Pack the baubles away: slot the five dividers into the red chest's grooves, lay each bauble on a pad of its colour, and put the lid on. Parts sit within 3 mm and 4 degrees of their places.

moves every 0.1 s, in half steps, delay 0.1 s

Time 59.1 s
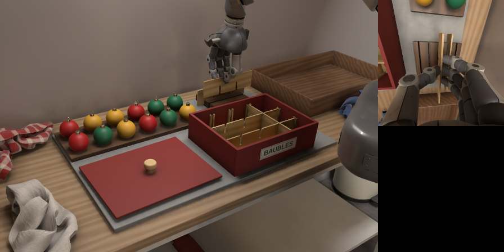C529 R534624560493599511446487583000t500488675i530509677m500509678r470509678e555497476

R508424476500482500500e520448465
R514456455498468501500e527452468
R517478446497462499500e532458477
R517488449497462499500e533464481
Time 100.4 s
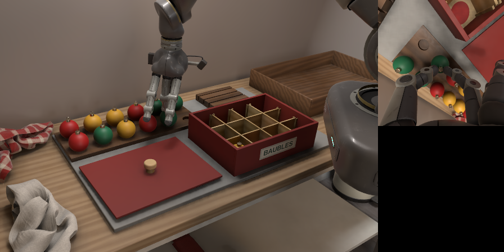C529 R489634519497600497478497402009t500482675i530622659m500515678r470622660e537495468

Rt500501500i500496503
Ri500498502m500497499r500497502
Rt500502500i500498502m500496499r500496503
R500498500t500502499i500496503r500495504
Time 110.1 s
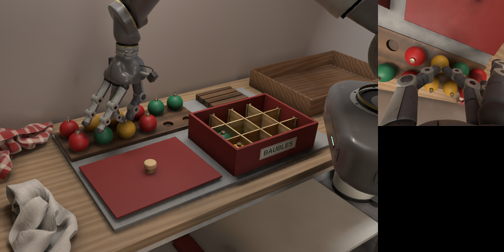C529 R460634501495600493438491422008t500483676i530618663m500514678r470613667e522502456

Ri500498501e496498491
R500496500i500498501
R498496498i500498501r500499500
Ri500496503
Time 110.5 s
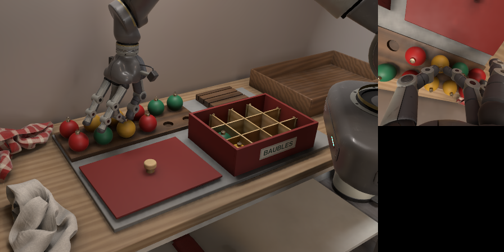C529 R460633500495600493438491422008t500484676i530613666m500515678r470611668e521502455

hold
hold
R506488499
R514472499
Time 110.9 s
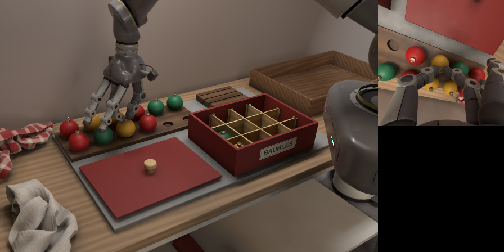C529 R460633500495600493438491422008t500484676i530610668m500515678r470610668e521502454

R530450497
R548434495
R567428495
R580432492
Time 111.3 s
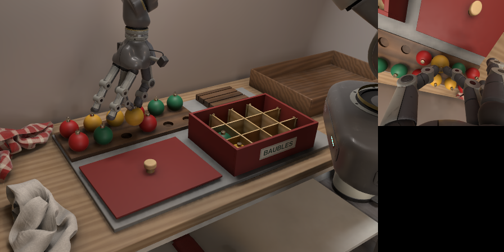C529 R468621500494600494438491422008t500484676i530610669m500515678r470610668e528492452

R590448492
R597464492
R603482491
R604494490
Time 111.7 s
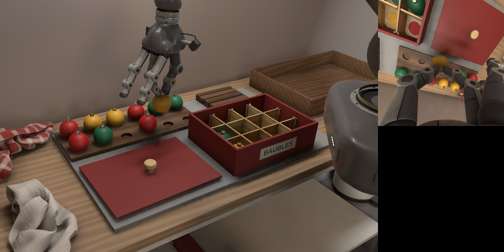C529 R488611498494600494438491422008t500484676i530610669m500515678r470610668e542477448

R606498490
R604500490
R604500490e546474485
R604500490
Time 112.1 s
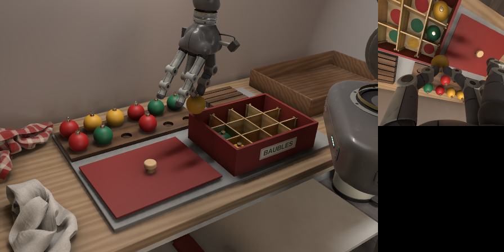C529 R512610496494600494438491422008t500484676i530610669m500515678r470610668e554469447

R604500490
R606500490
R604500490
R604500490
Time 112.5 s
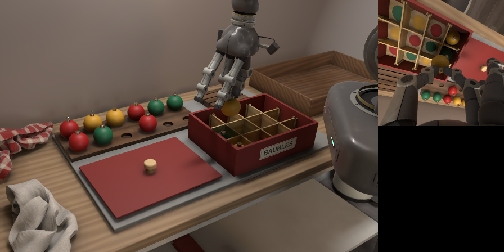C529 R535610493494600493438491422008t500484676i530610669m500515678r470610668e566464444

R603502491
R599508492
R585516493
R569522495
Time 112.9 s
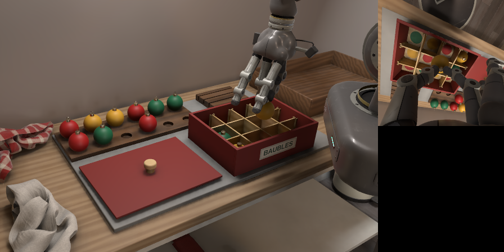C529 R558611491494600493438491422008t500484676i530610669m500515678r470610668e576461442

R546518496
R526512498
R512506499
hold
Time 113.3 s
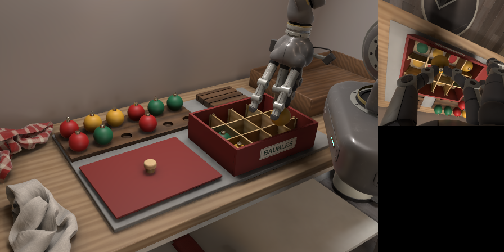C529 R567615491494600493438491422008t500484676i530610669m500515678r470610668e578461445

hold
hold
R500516500
R500534500
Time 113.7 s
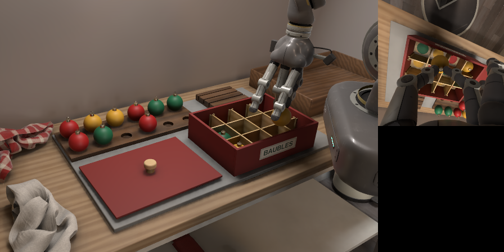C529 R567615491494600493438491422008t500484676i530610669m500515678r470610668e578461445

R500552500
R500564500
R500560500
R500550500
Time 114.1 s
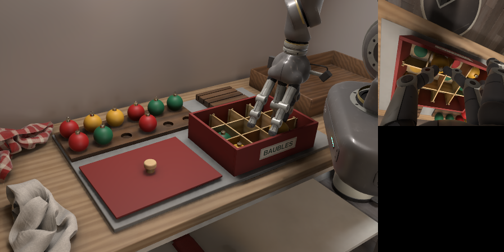C529 R567628491495600493438491422008t500484676i530610669m500515678r470610668e575466456

R500534500e509520539
R500518500e514510524
R500508500e509504510
hold
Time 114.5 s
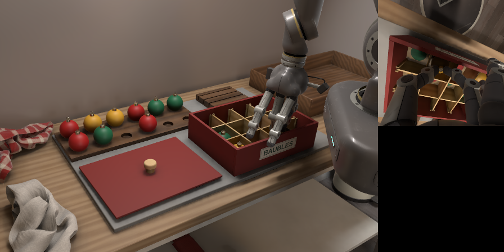C529 R567634491495600493438491422008t500484676i530610669m500515678r470610668e575471465

hold
R500500500
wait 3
Rt500502499m500497499
Rt500501500m500499500
Rt500499500m500501500
Rt500498500m500502500
hold
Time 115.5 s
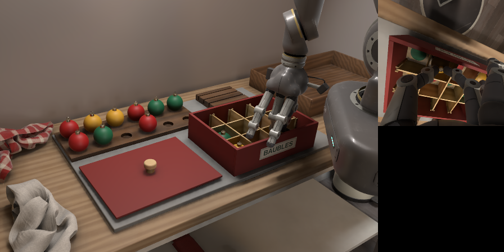C529 R567634491495600493438491422010t500483676i530610669m500516678r470610668e576471465

hold
R500498500
R500496500m500499500
R500488498t500499500i500504497r500504497
R500478498i500509493m500499500r500509494
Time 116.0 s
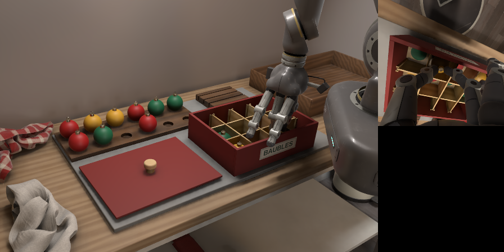C529 R567634491495600493438491422011t500482676i530610669m500516678r470610668e576471465

R495466503500502500500i500511491m500501500r500510493
R477452518500506500500i500510492m500501500r500509493
R456450533500512500500i500507494r500506495
R435468548500518498500r500505496
